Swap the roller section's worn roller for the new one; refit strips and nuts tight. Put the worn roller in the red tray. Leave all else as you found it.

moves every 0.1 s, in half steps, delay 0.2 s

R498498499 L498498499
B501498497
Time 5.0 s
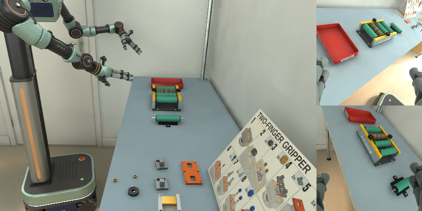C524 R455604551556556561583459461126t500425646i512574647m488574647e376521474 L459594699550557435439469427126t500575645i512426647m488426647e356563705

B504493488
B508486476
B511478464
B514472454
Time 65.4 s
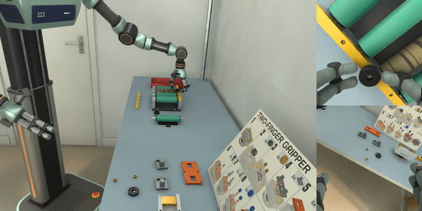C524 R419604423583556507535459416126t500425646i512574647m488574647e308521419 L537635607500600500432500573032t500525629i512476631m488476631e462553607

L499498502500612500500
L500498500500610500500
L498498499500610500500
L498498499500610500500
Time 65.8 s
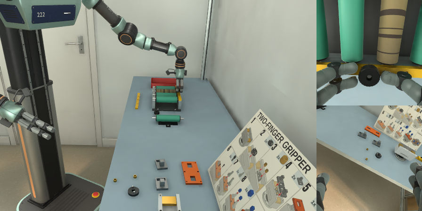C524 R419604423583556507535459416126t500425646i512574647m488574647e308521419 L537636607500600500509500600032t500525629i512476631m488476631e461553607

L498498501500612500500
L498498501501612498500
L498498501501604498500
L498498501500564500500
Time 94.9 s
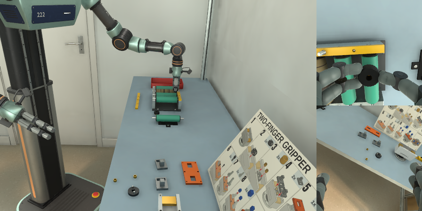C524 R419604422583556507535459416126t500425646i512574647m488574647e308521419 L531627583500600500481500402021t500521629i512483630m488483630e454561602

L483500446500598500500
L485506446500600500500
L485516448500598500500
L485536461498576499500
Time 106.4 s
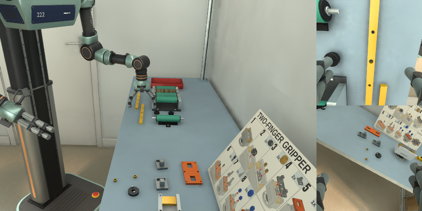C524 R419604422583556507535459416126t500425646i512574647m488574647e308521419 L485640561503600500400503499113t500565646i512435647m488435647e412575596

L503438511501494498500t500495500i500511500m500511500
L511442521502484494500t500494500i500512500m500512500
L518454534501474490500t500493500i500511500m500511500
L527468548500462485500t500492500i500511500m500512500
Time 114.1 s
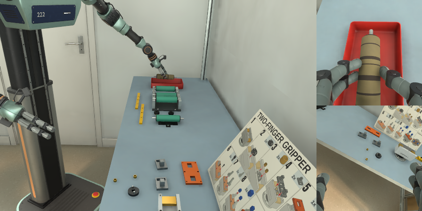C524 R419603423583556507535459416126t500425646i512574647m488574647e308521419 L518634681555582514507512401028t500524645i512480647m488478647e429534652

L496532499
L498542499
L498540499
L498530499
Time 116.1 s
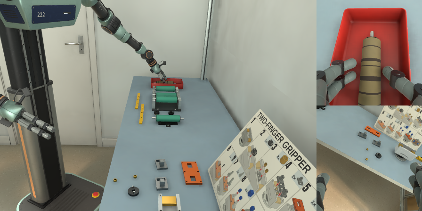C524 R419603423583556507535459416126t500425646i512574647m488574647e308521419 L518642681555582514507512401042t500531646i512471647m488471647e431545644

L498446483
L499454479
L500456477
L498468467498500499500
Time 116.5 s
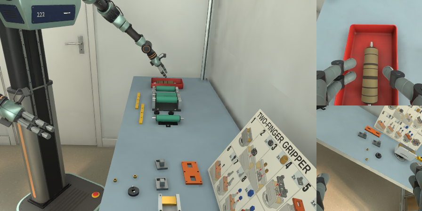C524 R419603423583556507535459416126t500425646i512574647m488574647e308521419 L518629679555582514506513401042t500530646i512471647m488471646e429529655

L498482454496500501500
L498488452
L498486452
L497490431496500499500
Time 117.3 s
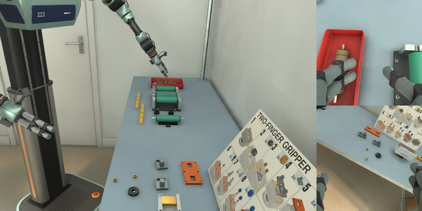C524 R419603423582556507535459416126t500425646i512574647m488574647e308521419 L518623654555583511506509401042t500530646i512471647m488471646e437512658

L499500386494502500500
L498498388
L500498390496502499500
L499498386494502498500
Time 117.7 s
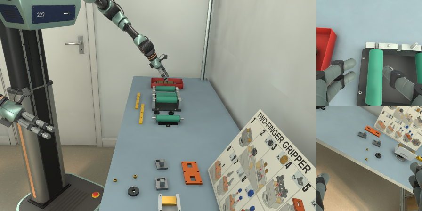C524 R419603423583556507535459416126t500425646i512574647m488574647e308521419 L518623629555583507505505400042t500530646i512471647m488471646e430526656

L500498390
L500498390496502499500
L498500390494502500500
L498500390
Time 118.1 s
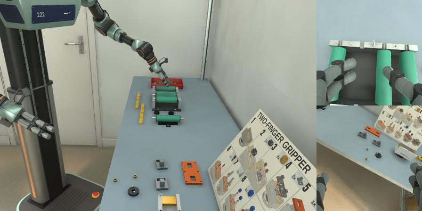C524 R419603423582556507535459416126t500425646i512574647m488574647e308521419 L518623605556583504504503400042t500530646i512471647m488471646e422548645

L498498388494500498500
L500498390494500498500
L500498390496502499500
L498500390496502501500
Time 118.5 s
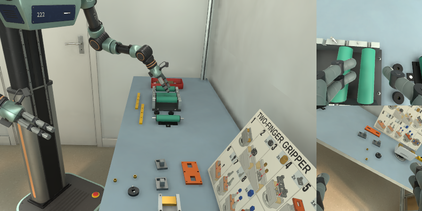C524 R419604422582556507535459416126t500425646i512574647m488574647e308521419 L518623580556583501503499400042t500530646i512471647m488471646e418566623

L497500392496502501500
L499502392494502498500
L498506396
L498524419496500499500
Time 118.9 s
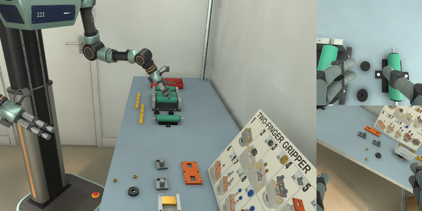C524 R419604422583556507535459416126t500425646i512574647m488574647e308521419 L519623556556583498502496400042t500530646i512471647m488471646e415575597

L499544442
L499548473
L500536494
L499520502
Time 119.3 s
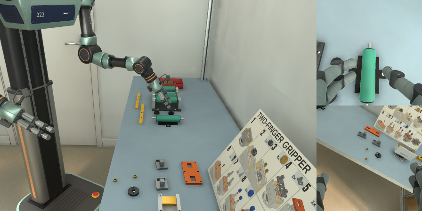C524 R419604422583556507535459416126t500425646i512574647m488574647e308521419 L519630539556583496502494400042t500530646i512471647m488471646e415576578

L497506503
hold
hold
L499512504t500501500i500499500m500499500
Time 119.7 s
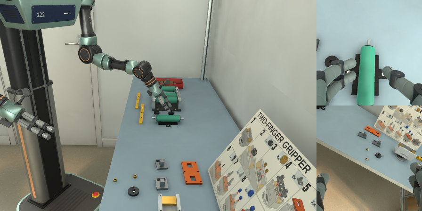C524 R419604422583556507535459416126t500425646i512574647m488574647e308521419 L519634539556583496502494400042t500530646i512471647m488471646e415576577

L500528506
L500542506
L499550504
L499540502
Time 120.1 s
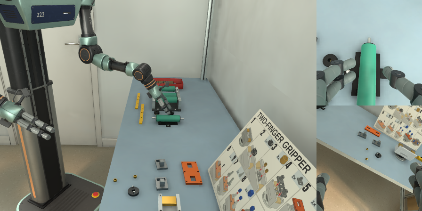C524 R419604422583556507535459416126t500425646i512574647m488574647e308521419 L519638539556583496502494400044t500531646i512470647m488470646e415576577

L499526502
L499512502
hold
L497498503
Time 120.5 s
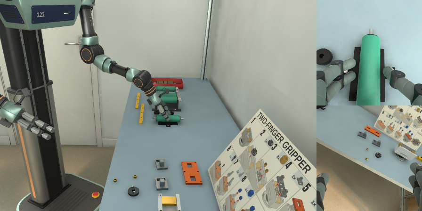C524 R419604422583556507535459416126t500425646i512574647m488574647e308521419 L519646539556583496502494400044t500531646i512470647m488470646e417576577

hold
Lt500495500i500504500m500504500
L499498502498500501500i500505500m500505500
Lt500495500i500505500
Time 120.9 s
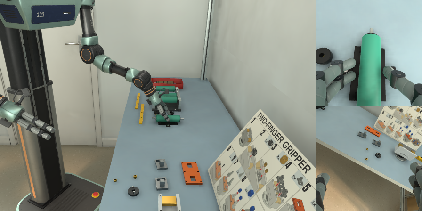C524 R419604422583556507535459416126t500425646i512574647m488574647e308521419 L518646540556583496502494400044t500531646i512470647m488470646e417576577

L501498502500500500500t500495500i500505500m500504500
Lt500499500i500505500m500504500
Li500505500m500504500
Li500505500m500499500
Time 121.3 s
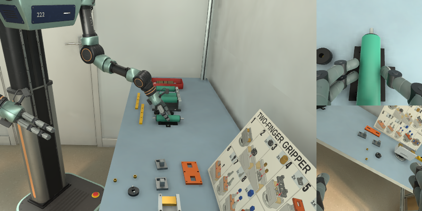C524 R419604422583556507535459416126t500425646i512574647m488574647e308521419 L519646539556583495502493400033t500526646i512476647m488475646e418576577

Li500505500m500499500
Lt500494498i500503499m500504499
Lt500486496i500508497m500510498
Lt500478492i500514494m500516495
Lt500478492i500516494m500516495
L498498501t500478491i500516494m500517494
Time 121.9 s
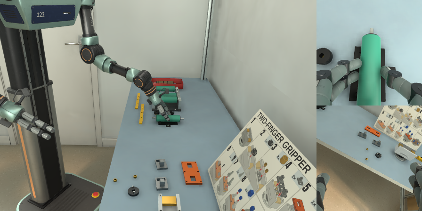C524 R419604422583556507535459416126t500425646i512574647m488574647e308521419 L519646540556583495502493400030t500525645i512480647m488477646e418576577

L498492501t500479492
L499482502
L499464502
L499446502
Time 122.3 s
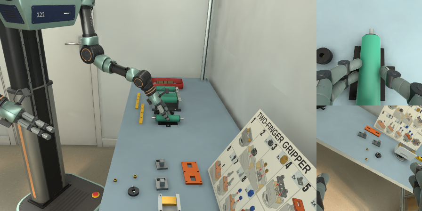C524 R419604422583556507535459416126t500425646i512574647m488574647e308521419 L518645539556583495502493400028t500524645i512481646m488477646e417576577

L499424502
L500412508
L498426522502500501500
L500446541504500499500
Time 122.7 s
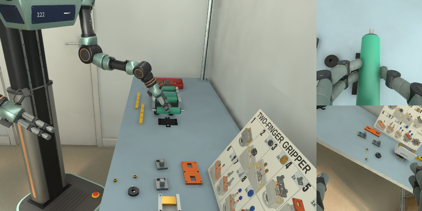C524 R419604422583556507535459416126t500425646i512574647m488574647e308521419 L518632540556583495502493400028t500524645i512481646m488478646e415576578

L501472568506500500500
L499490591506500500500
L498496603506500500500
L497498607508500500500
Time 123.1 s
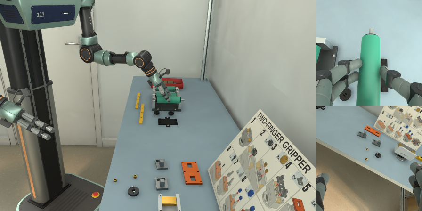C524 R419604422583556507535459416126t500425646i512574647m488574647e308521419 L518623550556583498502497400028t500524645i512481646m488478646e414576585

L499498605508500500500
L499498605508500500500
L498498603508500500500
L498498603508500500500
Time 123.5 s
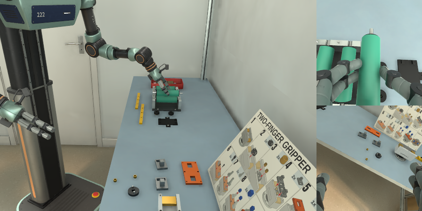C524 R419603423583556507535459416126t500425646i512574647m488574647e308521419 L518622573556583503501502400028t500524645i512481646m488478646e416573607

L497498605508500500500
L497498605510500501500
L499498599508500500500
L498502586506500500500
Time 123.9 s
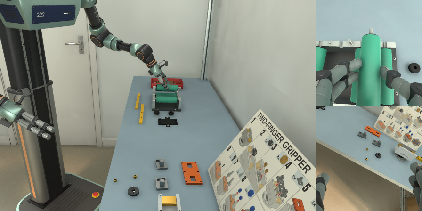C524 R419603422583556507535459416126t500425646i512574647m488574647e308521419 L518623596556583508501509400028t500524645i512481646m488478646e418562630

L497514567506500500500
L497528545
L499530520
L498526506
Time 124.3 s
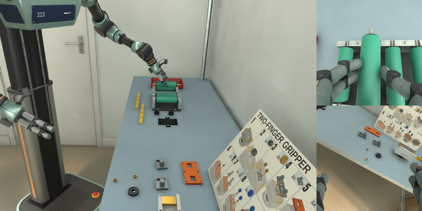C524 R419603423583556507535459416126t500425646i512574647m488574647e308521419 L518625613556582512501513401028t500524645i512481646m488478646e421549643

L498512499
L498502499
L498498499
hold
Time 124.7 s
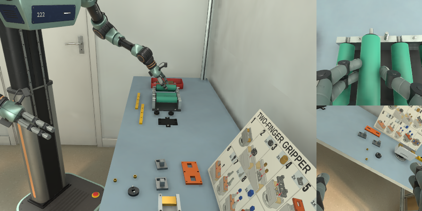C524 R419603422583556507535459416126t500425646i512574647m488574647e308521419 L518630614556582512501514401028t500524645i512481646m488478646e420552641

L498500501
L498510501501498498500
L496520499
L496524499
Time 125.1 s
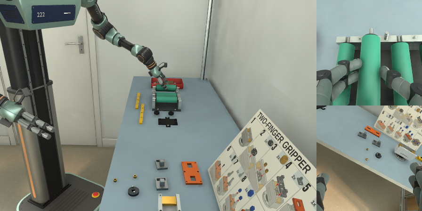C524 R419603423583556507535459416126t500425646i512574647m488574647e308521419 L518630614556582512501514401028t500524645i512481646m488478646e420552641

L498524499
L498522499
L498516499
L498506499
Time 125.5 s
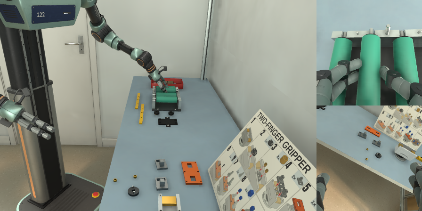C524 R419603423583556507535459416126t500425646i512574647m488574647e308521419 L517636614556582513502514401028t500524645i512481646m488478646e418556637

hold
L498498501
hold
Lt500484495i500512496m500513496
Lt500495499i500504499m500505499
Lt500501500i500499500m500499500
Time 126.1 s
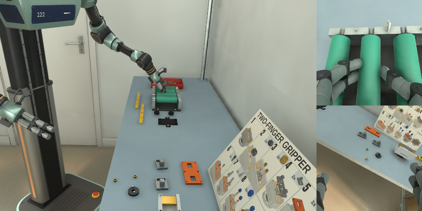C524 R419603423583556507535459416126t500425646i512574647m488574647e308521419 L517638614556582513502514401028t500524645i512481646m488478646e418558635

Lt500502500i500498500m500498500
Lt500502500i500497500m500497500
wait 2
L499490502
L499478502
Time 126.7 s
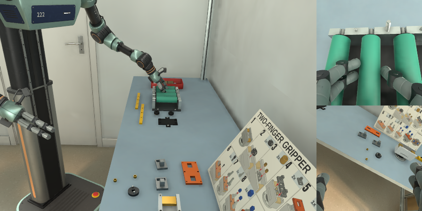C524 R419603423583556507535459416126t500425646i512574647m488574647e308521419 L517638614556582513502514401034t500527646i512478647m488474647e418558635

L498458499i500497500
L498444499
L499448502
L499466502
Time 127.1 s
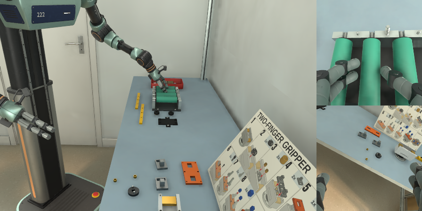C524 R419603423583556507535459416126t500425646i512574647m488574647e308521419 L517633614556582513502514401035t500527646i512476647m488474647e418555639

L500482500i500499500
hold
hold
Lt500501500m500499500
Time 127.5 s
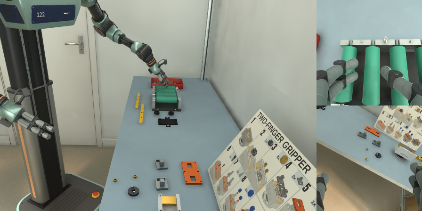C524 R419603423583556507535459416126t500425646i512574647m488574647e308521419 L517625614556582513502514401036t500527646i512474647m488474647e421548644

Lt500507502i500493502m500493502
Lt500523505i500478504m500478504
Lt500536502i500467502m500467502
Lt500539498i500461498m500461498
Li500472496m500472496
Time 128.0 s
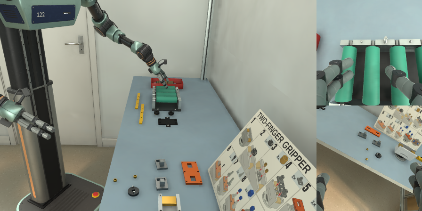C524 R419603423583556507535459416126t500425646i512574647m488574647e308521419 L517625614556582513502514401064t500541650i512460650m488461650e421548644

Lt500515496m500484497
Li500494498m500494498
hold
L498498499t500496500i500504500m500503500
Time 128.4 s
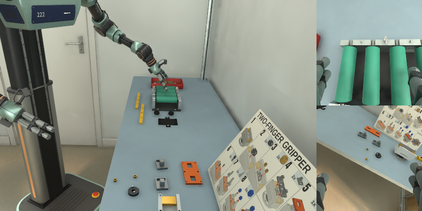C524 R419603423583556507535459416126t500425646i512574647m488574647e308521419 L517625614556582513502514401126t500574646i512428647m488427647e421548644

L497498497501502502500t500488500i500512500m500512500
L495498495503504503500t500488500i500512500m500512500
L492498490503508503500t500490499i500511499m500511499
L489498485507512506500t500493499i500511499m500510499
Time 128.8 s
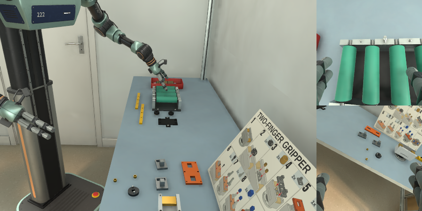C524 R419603423583556507535459416126t500425646i512574647m488574647e308521419 L517625613555582513501515401115t500567646i512435647m488434647e421549644

L485498479510516511500t500494500i500511500m500511500
L482498473509520513500t500494500i500512500m500512500
L478498465511526513500t500493500i500513495m500513497
L474498458514530516500t500492500i500512492m500512493
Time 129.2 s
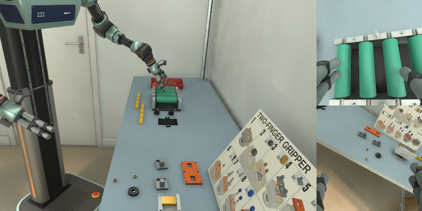C524 R419603423583556507535459416126t500425646i512574647m488574647e308521419 L514625610552585512490520403093t500558646i512448646m488448646e420550643

L470498455514534518500t500492500i500514485m500513486
L470498451513538520500t500491498i500512488m500512487
L470496449513538520500t500491494i500511492m500511491
L468498448513540520500t500490491i500510498m500510497
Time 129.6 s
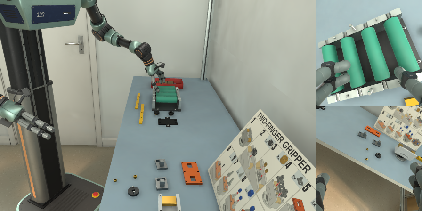C524 R419603423583556507535459416126t500425646i512574647m488574647e308521419 L509625600543590509464527410066t500549645i512467635m488465636e419555638

L468498448513540520500t500489487i500505500m500506499
L468498448511542520500t500489489i500505500m500505500
L468498450509542519500t500491493m500504500
L470498451508542519500t500493498
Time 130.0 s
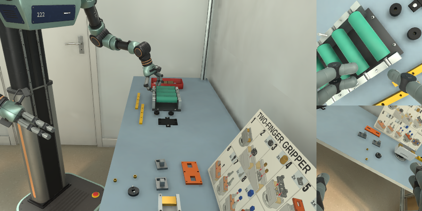C524 R419603423583556507535459416126t500425646i512574647m488574647e308521419 L502625588532594507436527428041t500535634i512476631m488475631e417562630

L470498451506542518500t500494500
L470498451506542518500t500494500
L470500451504542518500t500495499i500501499m500501499
L470500451504542518500t500498500i500501500m500500499
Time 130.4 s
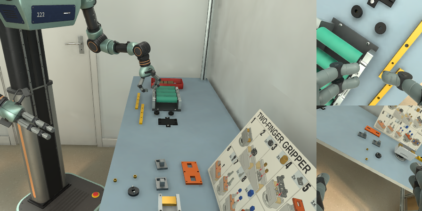C524 R419604422583556507535459416126t500425646i512574647m488574647e308521419 L495625577521598504414520454030t500526630i512479631m488479631e416568619

L470502455502538515500t500498499i500503499m500503499
L473508460500534515500t500500501i500500501m500500501
L480516468499528512500i500499500
L484524475500522508500
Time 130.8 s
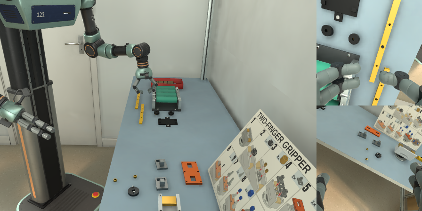C524 R419604422583556507535459416126t500425646i512574647m488574647e308521419 L488626566509600502402510482025t500522629i512480630m488480630e414573606

L488534484498516506500i500499500m500499500
L492540492499510504500t500500499
L497544497
L498546501
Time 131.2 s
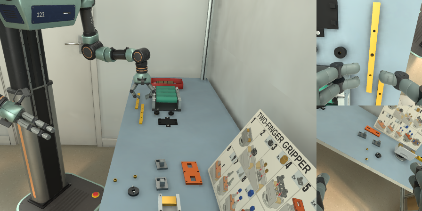C524 R419604422583556507535459416126t500425646i512574647m488574647e308521419 L485632561503600500400503497026t500522630i512479630m488479631e413575599

L499538502
L499528502
L499518502
L499510502
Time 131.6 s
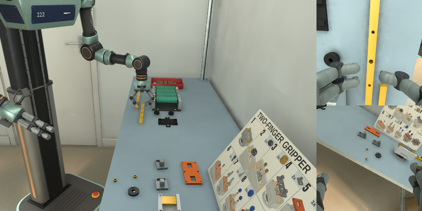C524 R419604422583556507535459416126t500425646i512574647m488574647e308521419 L485641561503600500400503498026t500522629i512479630m488479631e412575596

L497504503
hold
hold
hold
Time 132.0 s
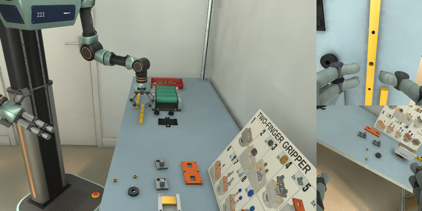C524 R419604422583556507535459416126t500425646i512574647m488574647e308521419 L485643561503600500400503498026t500522629i512479630m488479631e412575596

L499510502
L498524499
L498538499
L498546501500502500500
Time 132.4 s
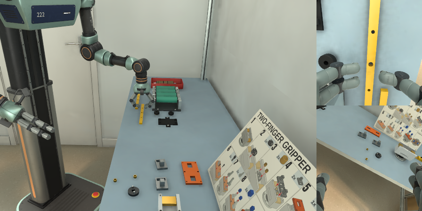C524 R419604422583556507535459416126t500425646i512574647m488574647e308521419 L485645561503600500400503498026t500522629i512479630m488479631e412575596

L498538501
L498522501
L499510502
hold
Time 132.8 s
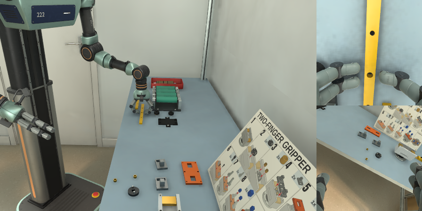C524 R419604422583556507535459416126t500425646i512574647m488574647e308521419 L485653561503600500400503499026t500522629i512479630m488479631e413576593

Lt500500501
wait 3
Lt500495500i500505500m500505500
hold
Li500505500m500505500
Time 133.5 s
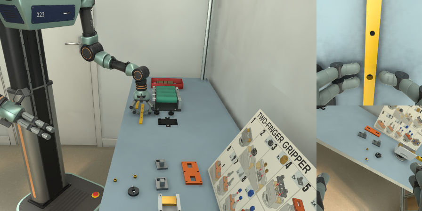C524 R419604422583556507535459416126t500425646i512574647m488574647e308521419 L485654561503600500400503499026t500522629i512479630m488479631e413576593

Lt500497500i500505500m500505500
Li500505500m500505500
Lt500497500i500505500m500505500
Lt500501499i500501499m500501499
